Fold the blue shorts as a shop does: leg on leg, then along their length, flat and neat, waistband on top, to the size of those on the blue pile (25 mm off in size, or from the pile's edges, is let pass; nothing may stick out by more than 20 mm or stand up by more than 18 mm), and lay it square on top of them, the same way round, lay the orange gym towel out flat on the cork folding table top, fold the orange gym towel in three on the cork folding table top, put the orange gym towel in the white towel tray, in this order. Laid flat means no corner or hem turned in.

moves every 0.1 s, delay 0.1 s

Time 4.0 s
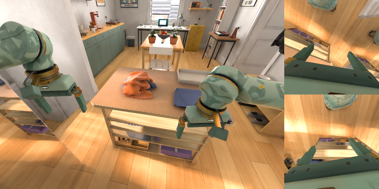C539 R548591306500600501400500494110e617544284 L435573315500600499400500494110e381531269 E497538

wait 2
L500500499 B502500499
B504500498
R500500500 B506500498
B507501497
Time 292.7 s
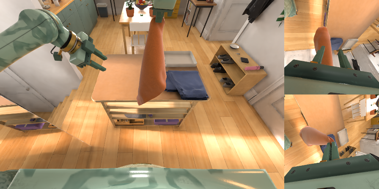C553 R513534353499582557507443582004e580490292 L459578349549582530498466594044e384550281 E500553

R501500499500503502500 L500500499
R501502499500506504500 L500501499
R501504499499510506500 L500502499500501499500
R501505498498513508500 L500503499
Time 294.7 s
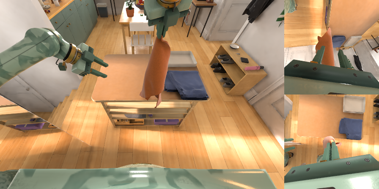C553 R516546351500589545596487525004e583500298 L459586347558576528500466594044e382556277 E500553

R503506498498517507500 L501506499500500498500
R502506497498517508500 L500505499500501498500
R502506497498517508500 L500506498500501498500
R503505498498517507500 L501506498
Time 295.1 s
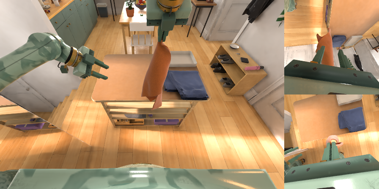C553 R517549350501591542600499499004e584502299 L459589347560575527500466594044e381558276 E500553

R503506498498518507500 L501506499500500499500
R503506498498518508500 L500506499500501498500
R503505498498517508500 L500506499
R502505497498517507500 L500506499501500499500
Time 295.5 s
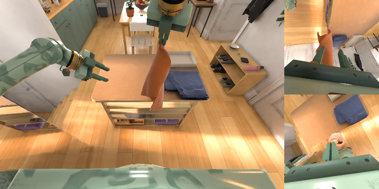C553 R518552349501592538595511472004e584505300 L459592346562573527500466594044e381559275 E500553

R502505497498517507500 L501506498501500499500
R502505498498517507500 L501506498500501498500
R502506498498517507500 L500506499500501498500
R502505498498518506500 L500506499500501498500
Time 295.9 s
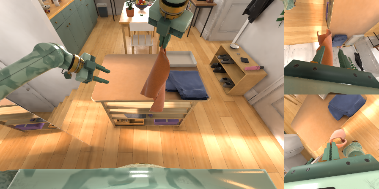C553 R519555349500594535583519448004e586508301 L459595346564572527500465594044e381561274 E500553

R502505498498518505500 L501506499500501498500
R502505498498518505500 L501506499500501497500
R502505498498518505500 L500506498500501497500
R502504498498518505500 L500506498500501498500
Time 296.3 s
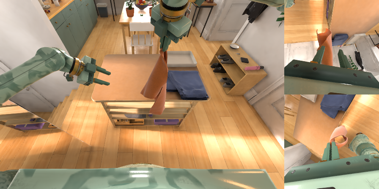C553 R520557348501595531564523427004e586511302 L460598346567569526500465594044e381563273 E500553

R502504498497518505500 L501506499500500498500
R502504498497518505500 L501506499500500497500
R502504498498518505500 L500506499500501497500
R501505498498518505500 L500506499500501498500
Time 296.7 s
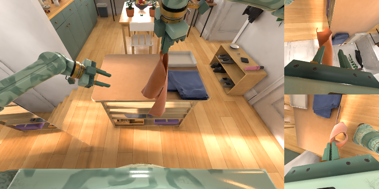C553 R521559347502596527540524411004e586513303 L460600345570567525499465594044e381565271 E500553

R501505498498518505500 L501506498500501498500
R501504498498518505500 L501506498500501497500
R502503498498517505500 L501506499
R502503498498515504500 L500505499500501498500
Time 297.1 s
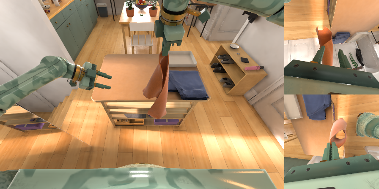C553 R521561347501597523512523403004e586516304 L460604345573564524499466594044e382567270 E500553

R501502499499510503500 L500503499
R500501499499506502500 L500502499500500499500
hold
R500500499500501500500
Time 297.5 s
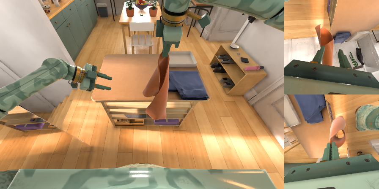C553 R522562346500598521497521402004e587518304 L460605344574563524499466594044e382569270 E500553

hold
hold
hold
hold
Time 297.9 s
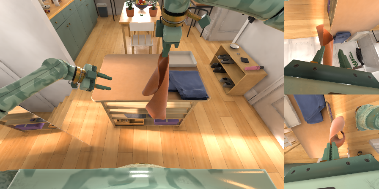C553 R522562346500598521497521402004e587518304 L460605345574563524499466594044e382569270 E500553

hold
R501499499
hold
hold
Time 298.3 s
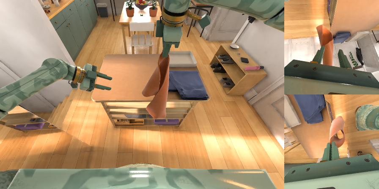C553 R522562346500598521497521402004e587518304 L460605345574563524499466594044e382569270 E500553

hold
hold
hold
hold
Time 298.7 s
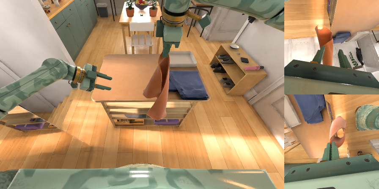C553 R522562346500598521497521402004e587518304 L460605345574563524499466594044e382569270 E500553

hold
hold
hold
hold
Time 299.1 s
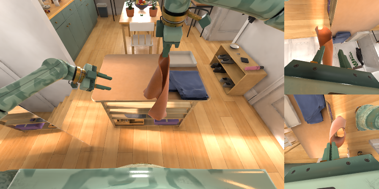C553 R522562346500598521497521402004e587518304 L460605345574563524499466594044e382569270 E500553

hold
hold
hold
hold
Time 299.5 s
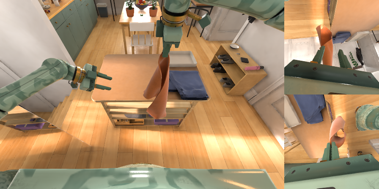C553 R522562346500598521497521402004e587518304 L460605345574563524499466594044e382569270 E500553

hold
hold
hold
hold
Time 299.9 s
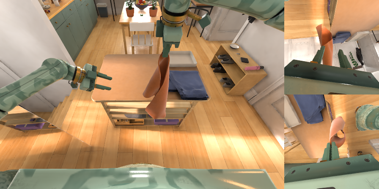C553 R522562346500598521497521402004e587518304 L460605345574563524499466594044e382569270 E500553

hold
hold
hold
hold
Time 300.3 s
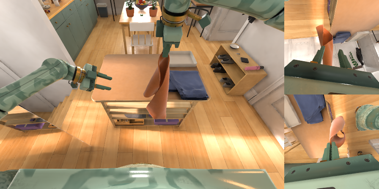C553 R522562346500598521497521402004e587518304 L460605345574563524499466594044e382569270 E500553

hold
hold
hold
hold
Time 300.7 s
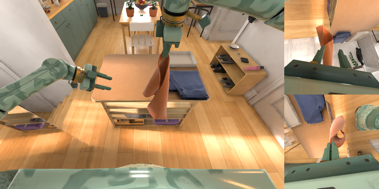C553 R522562346500598521497521402004e587518304 L460605345574563524499466594044e382569270 E500553

hold
hold
hold
hold
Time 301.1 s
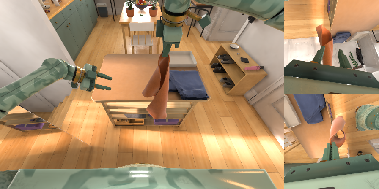C553 R522562346500598521497521402004e587518304 L460605345574563524499466594044e382569270 E500553

hold
hold
hold
hold
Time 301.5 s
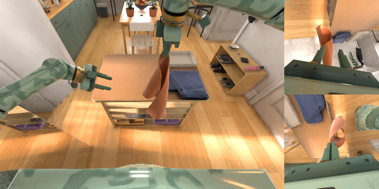C553 R522562346500598521497521402004e587518304 L460605345574563524499466594044e382569270 E500553

hold
hold
hold
hold
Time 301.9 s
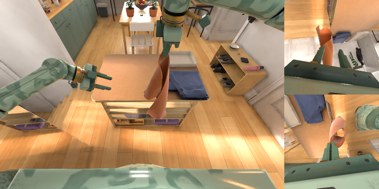C553 R522562346500598521497521402004e587518304 L460605345574563524499466594044e382569270 E500553

hold
hold
hold
hold
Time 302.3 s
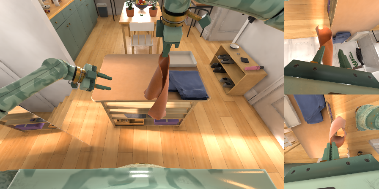C553 R522562346500598521497521402004e587518304 L460605345574563524499466594044e382569270 E500553

hold
hold
hold
hold
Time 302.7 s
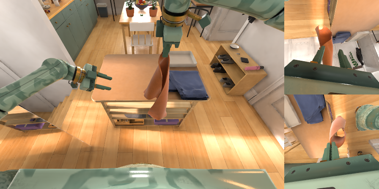C553 R522562346500598521497521402004e587518304 L460605345574563524499466594044e382569270 E500553

hold
hold
hold
hold
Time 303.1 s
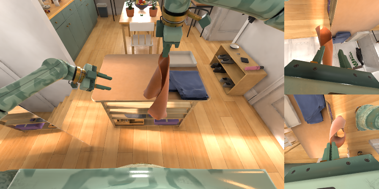C553 R522562346500598521497521402004e587518304 L460605345574563524499466594044e382569270 E500553

hold
hold
hold
hold
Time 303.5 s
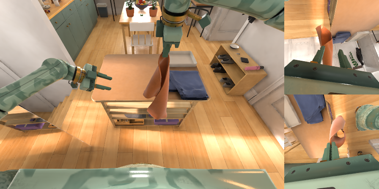C553 R522562346500598521497521402004e587518304 L460605345574563524499466594044e382569270 E500553

hold
hold
hold
hold
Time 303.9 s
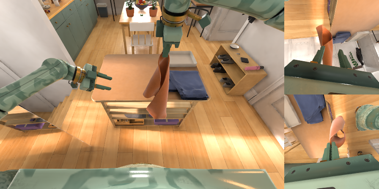C553 R522562346500598521497521402004e587518304 L460605345574563524499466594044e382569270 E500553

hold
hold
hold
hold
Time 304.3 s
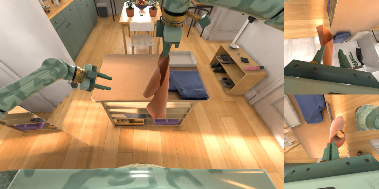C553 R522562346500598521497521402004e587518304 L460605345574563524499466594044e382569270 E500553

hold
L501500499500500500503
L504499497499498499500
L509497494498495498505
L515495491498492496500
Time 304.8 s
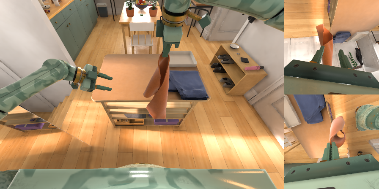C553 R522562346500598521497521402004e587518304 L461605344574562525497467594052e382569270 E500553

L520494488497489494506
L523493486496487493500
L524493485496486493505
L524492485496486493500
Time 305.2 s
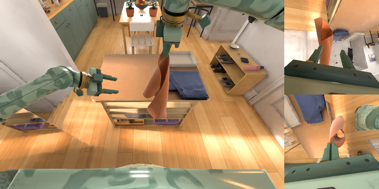C553 R522562346500598521497521402004e587518304 L470602339574558535478472593063e381570267 E500553

L524493484496487493506
L524493484496487493500
L524493485496486493506
L523493486496486493500
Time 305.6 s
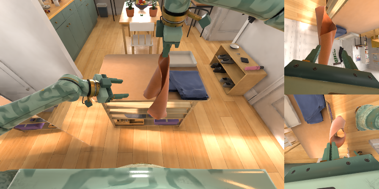C553 R522562346500598521497521402004e587518304 L481600332571553546457481588075e382574265 E500553

L523493486496486493506
L523493486496485493500
L522493486496486494505
L521493487496487494500
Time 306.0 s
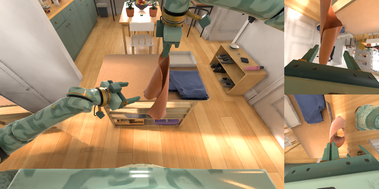C553 R522562346500598521497521402004e587518304 L491597326565549558437491578086e392587263 E500553

L518495488497488494500
L513496491498491496500
L508497494498495498500
L504499497499498499500
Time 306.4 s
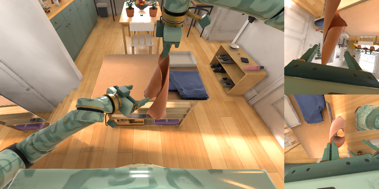C553 R522562346500598521497521402004e587518304 L498595322559547566426499567086e405599261 E500553

L502500499500500499503
L500500499500500500500
hold
hold
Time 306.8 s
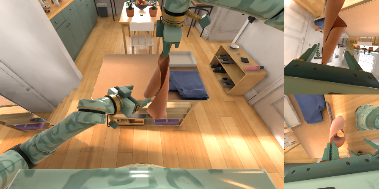C553 R522562346500598521497521402004e587518304 L499595322558547566425500566089e407600260 E500553

hold
hold
hold
hold
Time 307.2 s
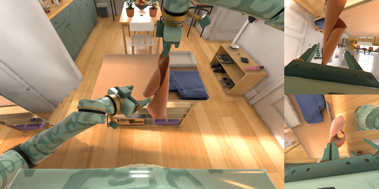C553 R522562346500598521497521402004e587518304 L499595322558547566425500566089e407600260 E500553

hold
hold
hold
hold
hold
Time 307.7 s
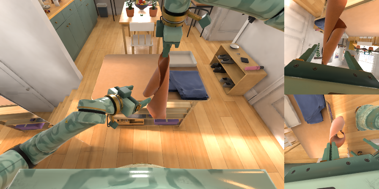C553 R522562346500598521497521402004e587518304 L499595322558547566425500566089e407600260 E500553

hold
hold
hold
hold
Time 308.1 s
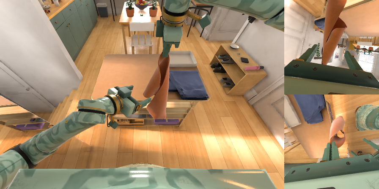C553 R522562346500598521497521402004e587518304 L499595322558547566425500566089e407600260 E500553

hold
hold
hold
hold
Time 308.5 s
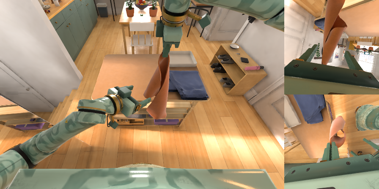C553 R522562346500598521497521402004e587518304 L499595322558547566425500566089e407600260 E500553

hold
hold
hold
hold
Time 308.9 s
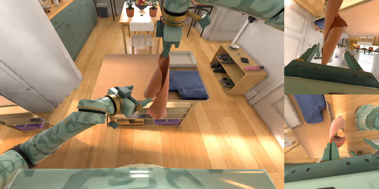C553 R522562346500598521497521402004e587518304 L499595322558547566425500566089e407600260 E500553

hold
hold
hold
hold
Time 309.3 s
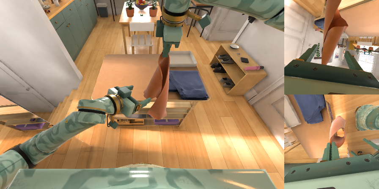C553 R522562346500598521497521402004e587518304 L499595322558547566425500566089e407600260 E500553

hold
hold
hold
R500496500500502501500 L501496501501500500497
R500492500500504501500 L501493501501499499496
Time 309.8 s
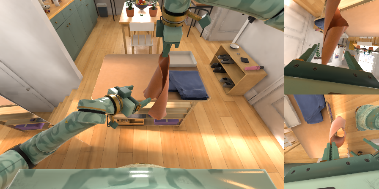C553 R522562346500598521497521402004e587518304 L499594322558547566425500566089e407600260 E500553

R500488500501506501500 L500489502502498498500
R499484500501507501500 L500485503503497498497
R499482501501508502500 L501483505503497498500
R499482502501509502500 L502483506502497498500
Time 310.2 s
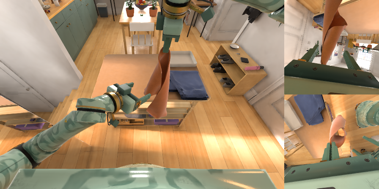C553 R522557347500598522487522403004e586516304 L499589323557543569423499564082e409600261 E500553

R499483503501509502500 L502483506503496498500
R499483503500509502500 L501483505503496498496
R500484503500509502500 L501483506503497497500
R500485504501509502500 L502484507503497497497
